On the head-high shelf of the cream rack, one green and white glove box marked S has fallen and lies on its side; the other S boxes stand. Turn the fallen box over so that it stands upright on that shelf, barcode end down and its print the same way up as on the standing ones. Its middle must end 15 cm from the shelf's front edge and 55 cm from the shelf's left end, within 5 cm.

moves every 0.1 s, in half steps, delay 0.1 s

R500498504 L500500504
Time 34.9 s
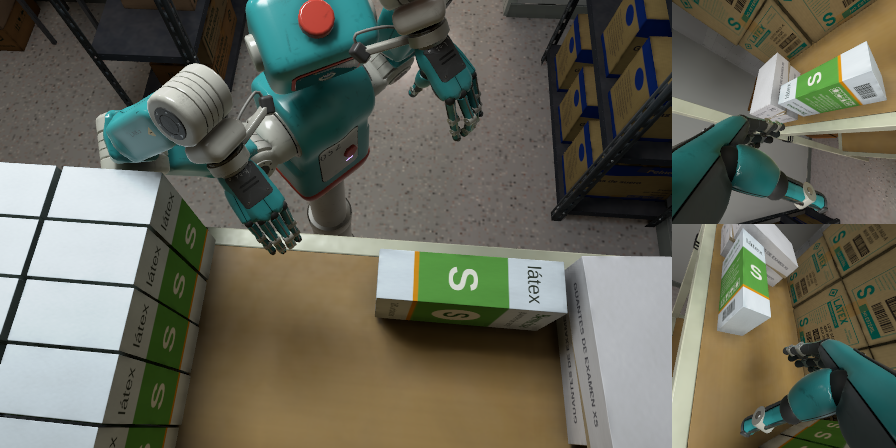C568 R474635306500600500564500423063t510492581i514569582m503570583r492570580l481569568e428637333 L522627334500600500436500577063t510508581i514431582m503430583r492430580l481431568e520629385

Lt500501500i500498500
Lt500505498i500493497m500496498r500498499
Lt500511494i500488493m500490494r500493496l500496498
Lt499514491i500482488m500487492r500487492l499492494
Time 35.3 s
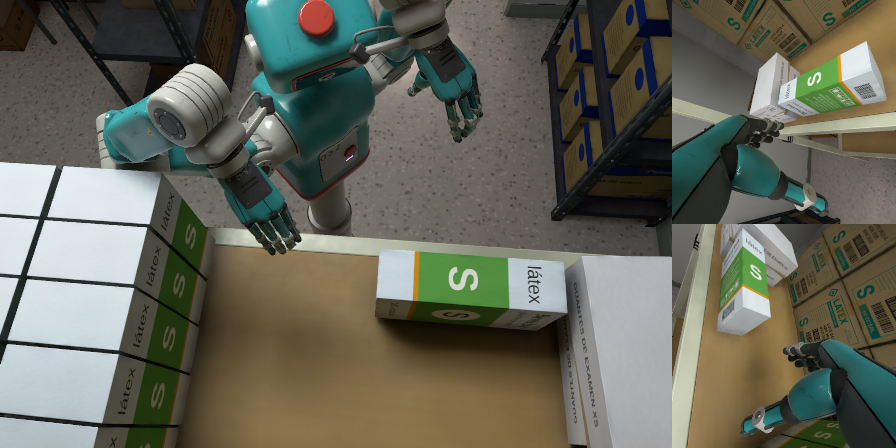C568 R474634306500600500564500423063t510492581i514569582m503570583r492570580l481569568e428637333 L522627334500600500436500577063t510511580i514427581m503428582r492429580l481431568e520630384

Lt500512490i500489491m500488492r500487491l498488490
Li500492493m500491493l498489489
Li500495495r500494495l499493492
Lt500501499
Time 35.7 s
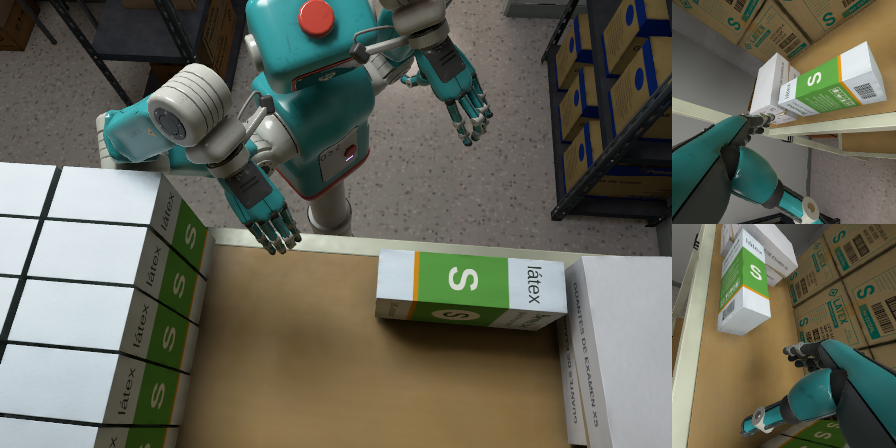C568 R474634306500600500564500423063t510492581i514569582m503570583r492570580l481569568e428637333 L522627334500600500436500577063t510524570i514414573m503414572r492415570l480419558e520630384

Li500497496
R500500506 L500500504499500502500
R491494516495500496500 L508508490493500521500
R482486527490500492500 L518520473487498547500
R477480534489500491500 L521526459483496569500
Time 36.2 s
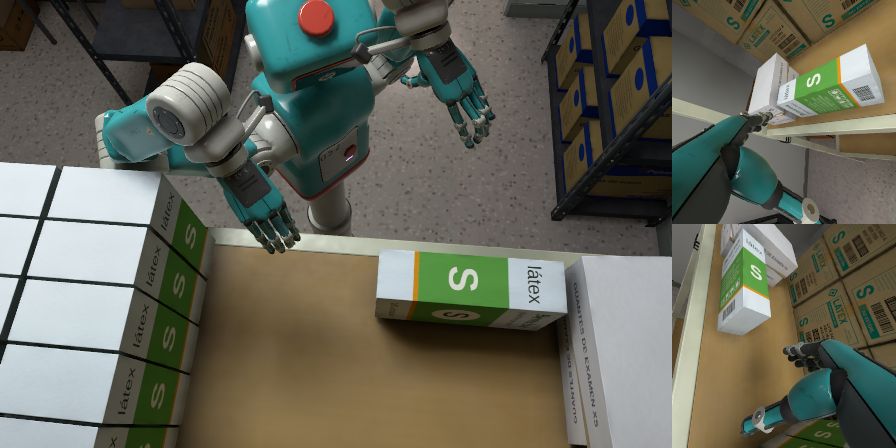C568 R473634307501600499564499423063t510492581i514569582m503570583r492570580l481569568e427637333 L522628333494600499436497577063t510525570i514413572m503412571r492412568l480418556e521630384

R476478538489500491500 L518526451479494582500l500499498
R473478539487500490500 L511518448480490591500
R471478540485500489500 L502510449483488595500
R467476543486500488500 L494500452486486596500
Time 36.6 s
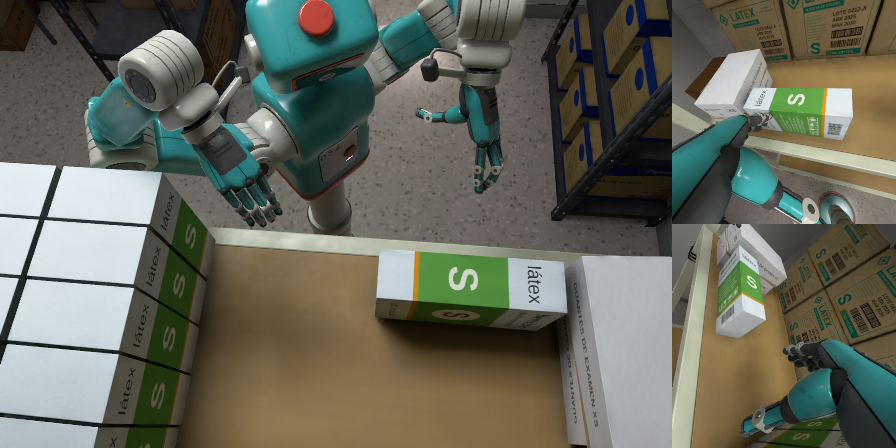C568 R468630313508599490563487424063t510492581i514569582m503570583r492570580l481569568e422639337 L524632322442580485441472576063t510525570i514412571m503412571r492412568l480418556e534636380

R465474544486500488500 L488490456489486595500
R464474546486500488500 L484478461493486596500
R466476545486500488500 L480468464496488598500
R470476542486500488500 L479462467501490598500e517528485
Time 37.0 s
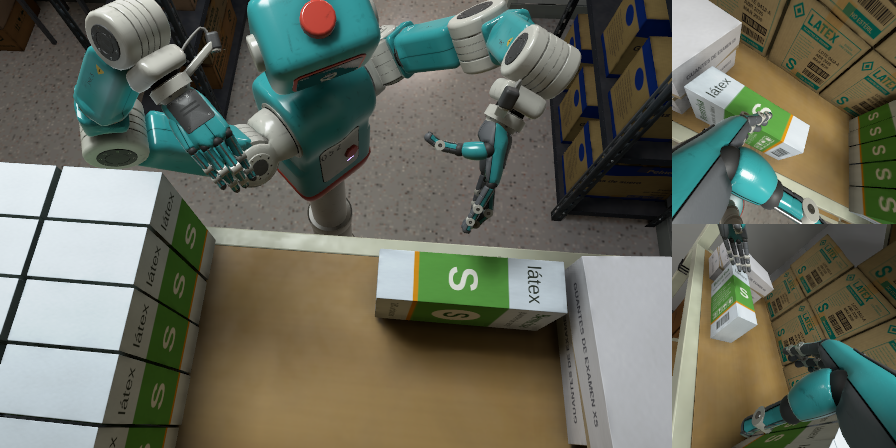C568 R462625321517596480562473426063t510492581i514569582m503570583r492570580l481569568e417641341 L521629311407522472465444575063t510525570i514412571m503412571r492412568l480418555e543644377

R473478539485500489500 L480456470505492597500i500499498
R474480537487500490500 L484452472510494597500i500499498
R475482533489500491500 L485450474512496596500i500499498
R482486527492500492500 L484452476517496596500i501499498
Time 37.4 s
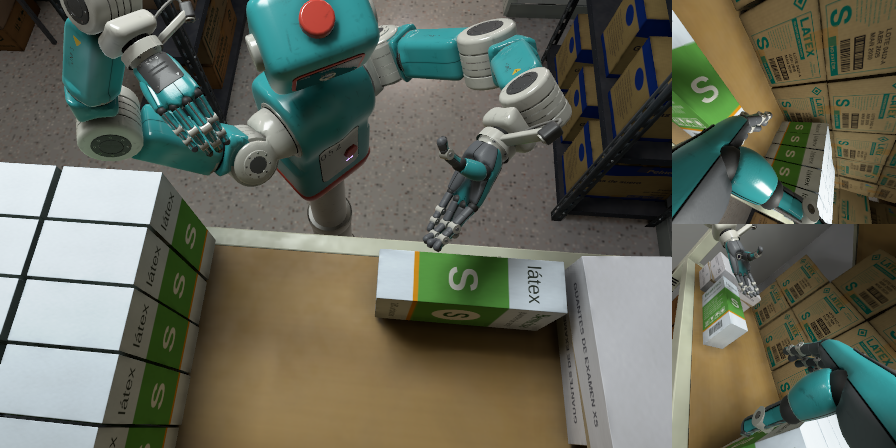C568 R456620328525592470559461429063t510492581i514569582m503570583r492570580l481569568e415642345 L517618303417457466507430571063t510525570i513412571m503412571r492412568l480417555e546650373

R487488521493500495500 L485454479519498595500
R491492516 L489460478524500594500
R495496511498500499500 L493468480528500594500
L498480480531500593500i500498497
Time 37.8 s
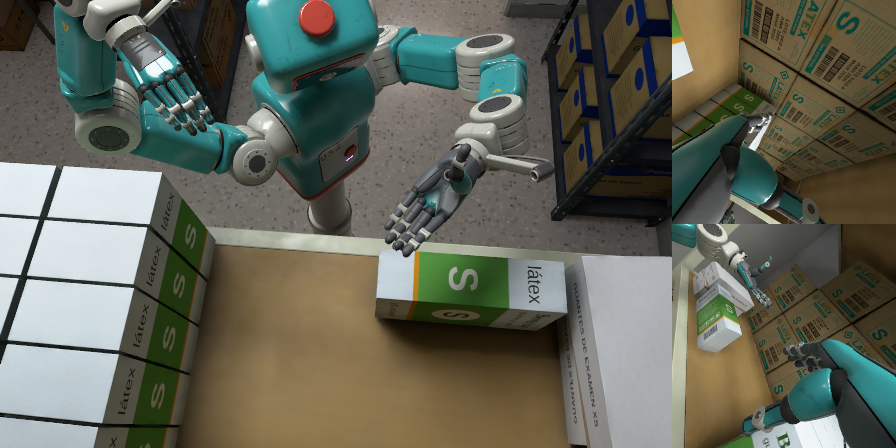C568 R453618332529589465557455431063t510492581i514569582m503570583r492570580l481569568e414642348 L515607297463419455553442561063t510525570i514413572m503412571r492412568l480417555e545652370

L502488479534500592500i500498497
L507500479536498591500i500498497
L511510479539494590500i500498498
L518522482540492586500e474476500
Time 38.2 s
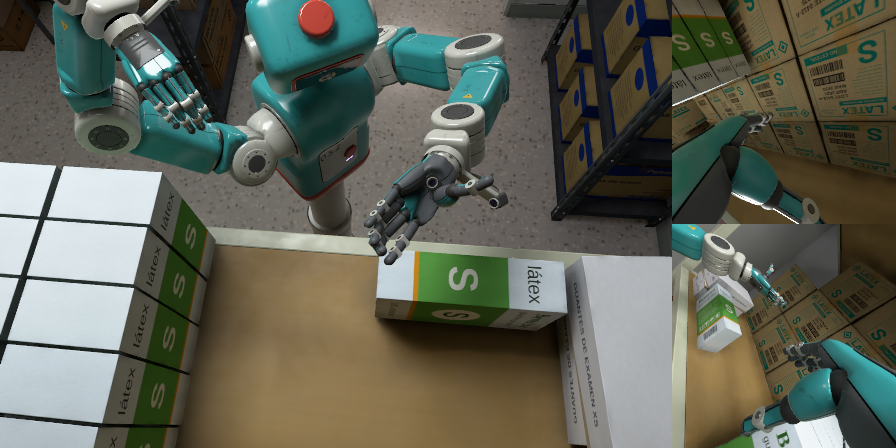C568 R452618332529589465557455431063t510492581i514569582m503570583r492570580l481569568e414642348 L517605290518426435582475551063t510525570i514412571m503412571r492412568l480417555e540649368

L524532484542490582500
L531542489541486580500
L535548493540484577500
L538554496539482572500i500499498
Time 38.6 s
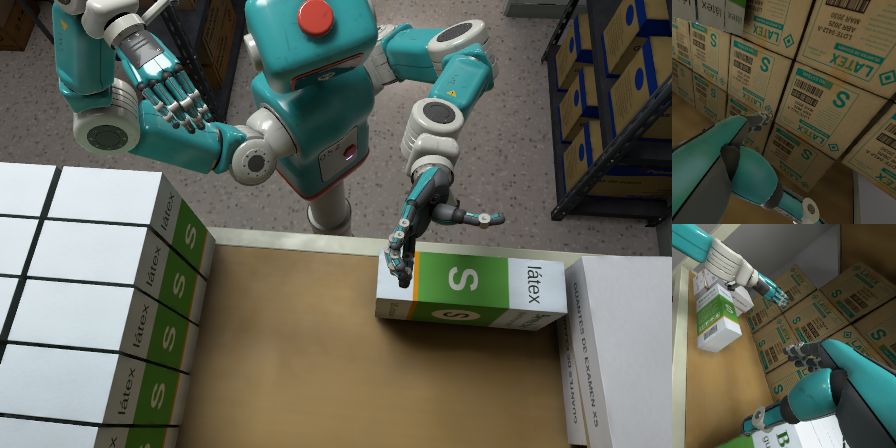C568 R452618332529589465557455431063t510492581i514569582m503570583r492570580l481569568e414642348 L523613285556472422582511556063t510525570i514412571m503412571r492412568l480417555e535644369

L539558501538480570500i500499498
L540558508536480565500i500499498
L540558512536480560500i500498497
L539556516534478555500i500498497
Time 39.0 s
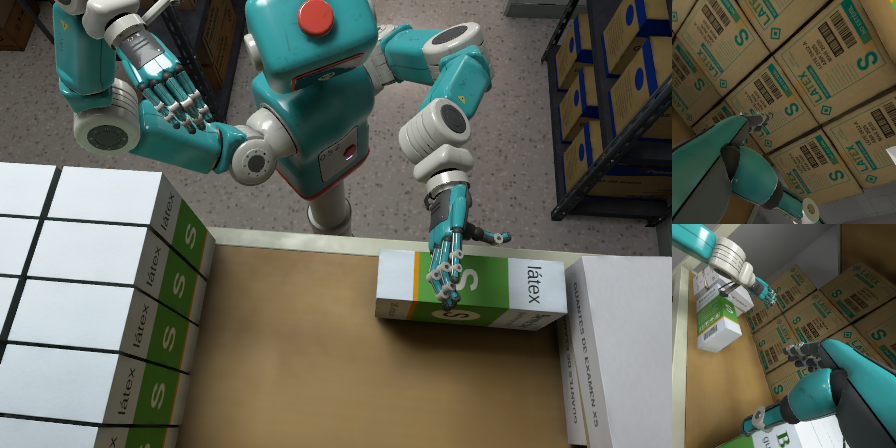C568 R452618332529589465557455431063t510492581i514569582m503570583r492570580l481569568e414642348 L531626285568526431562531572063t510525570i514413572m503412571r492412568l480417555e534644368

L536552517529478551500i500498497
L533548520527480546500i500498497
L530546521524480542500i500498497
L528542522523480538500i500498497
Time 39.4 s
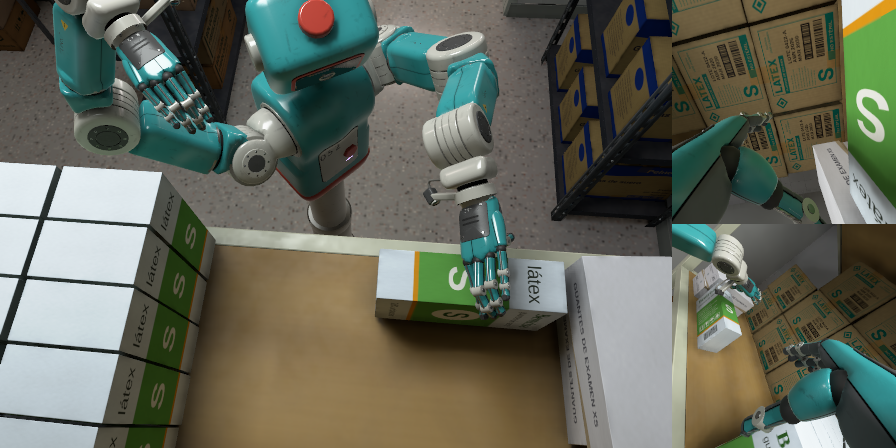C568 R452618332529589465557455431063t510492581i514569582m503570583r492570580l481569568e414642348 L539639288560564451537532587063t510525570i514412571m503412571r492412568l480417555e535647366

L526536521520482534500i500498498
L522534520517484531500
L519530521515486526500
L513518516510492517500
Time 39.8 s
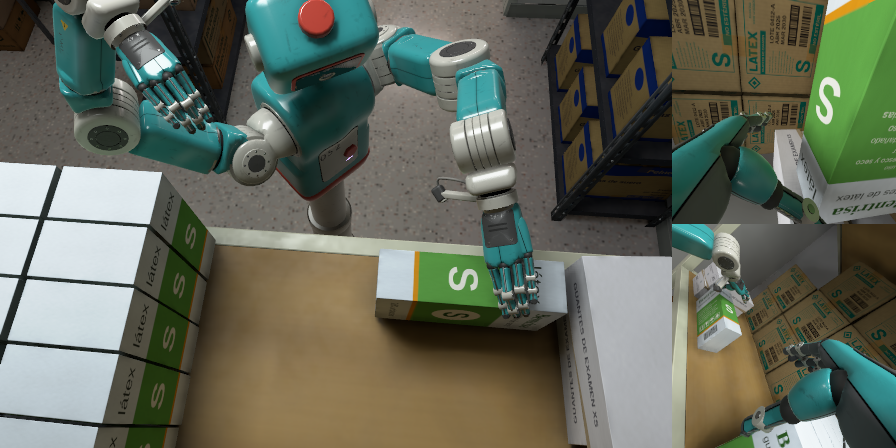C568 R452618332529589465557455431063t510492581i514569582m503570583r492570580l481569568e414642348 L544648291545584470517525595063t510525570i514412571m503412571r492412568l480417555e536649365

hold
hold
hold
L500500506
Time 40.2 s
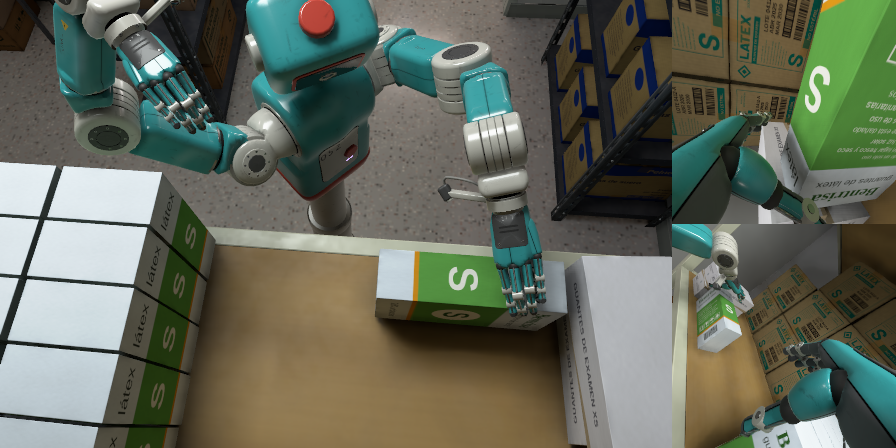C568 R453618332529589465557455431063t510492581i514569582m503570583r492570580l481569568e414642348 L545650293540588476512521597063t510525570i514412571m503412571r492412568l480417555e536649364

hold
R501498509
hold
R501498509
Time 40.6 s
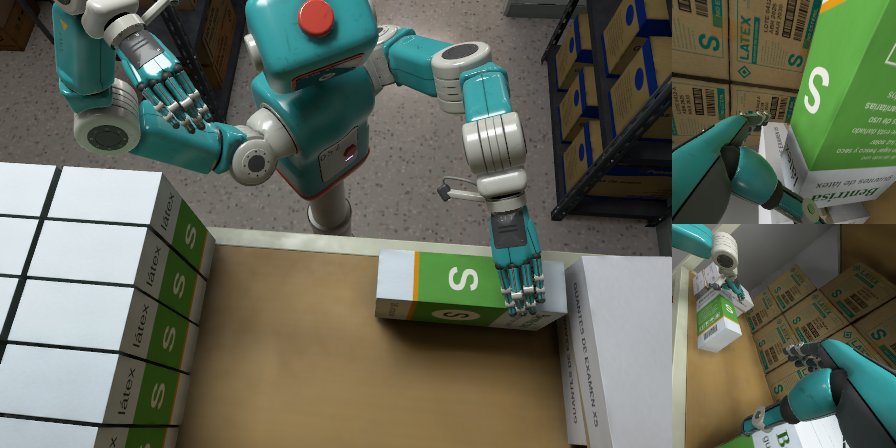C568 R452618332529589465557455431063t510492581i514569582m503570583r492570580l481569568e414642348 L545650293540588475512521597063t510525570i514412571m503412571r492412568l480417555e536649364

R501498507
hold
hold
hold
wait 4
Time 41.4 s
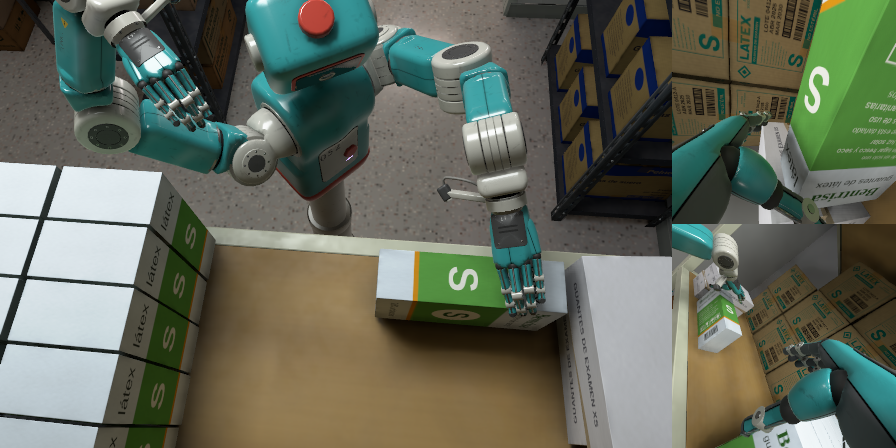C568 R453617333529589465557455431063t510492581i514569582m503570583r492570580l481569568e414642348 L545650293540588475512521597063t510525570i514412571m503412571r492412568l480417555e536649364

hold
hold
hold
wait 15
L506512502
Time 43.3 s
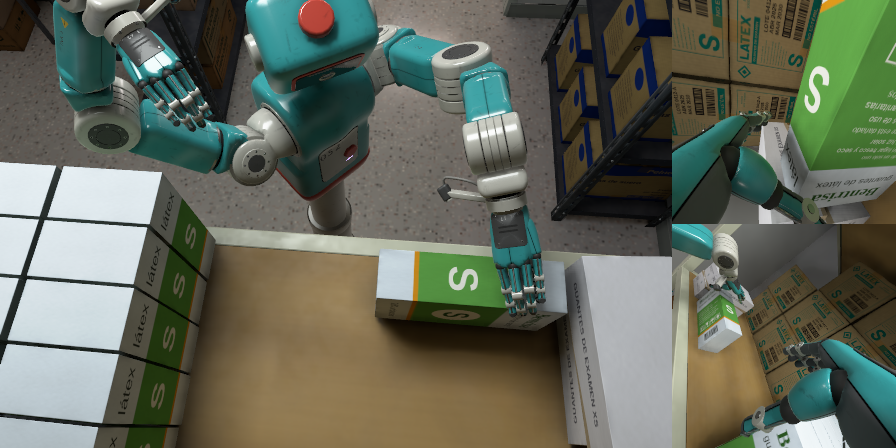C568 R452617333529589465557455431063t510492581i514569582m503570583r492570580l481569568e414642348 L545650293540588475512521597063t510525570i514412571m503412571r492412568l480417555e536649364

L512524498500498500500
L516528498e510510502
L513526499
L508518501
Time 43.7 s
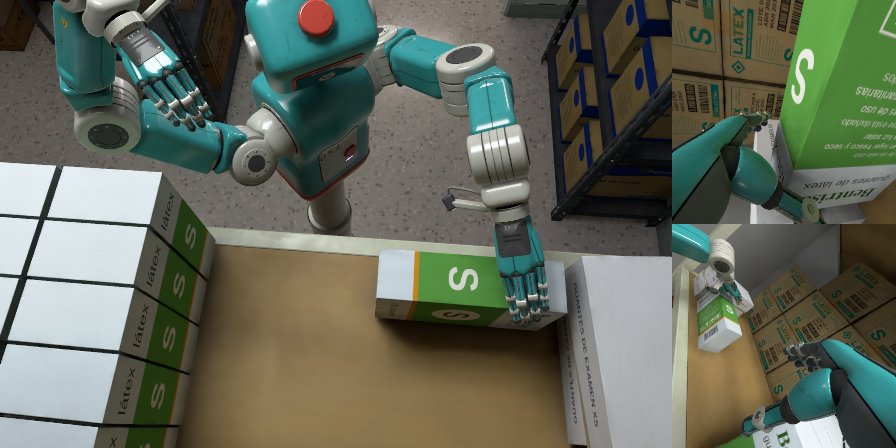C568 R453617333529589465557455431063t510492581i514569582m503570583r492570580l481569568e414642348 L548655291540588476511521597063t510525570i514412571m503412571r492412568l480417555e538651365

L506512502
L502506505
hold
hold
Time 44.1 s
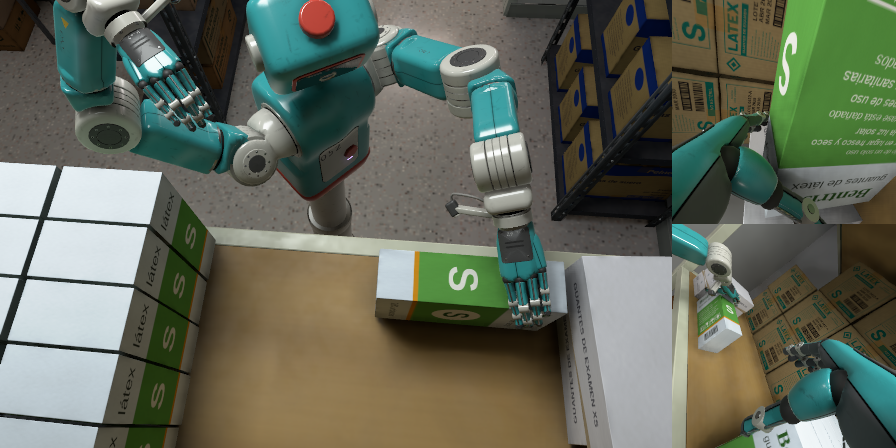C568 R453617333529589465557455431063t510492581i514569582m503570583r492570580l481569568e414642348 L549657291540588476511521597063t510525570i514412571m503412571r492412568l480417555e540652365

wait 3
L501500507
L500498511
L500498511
hold
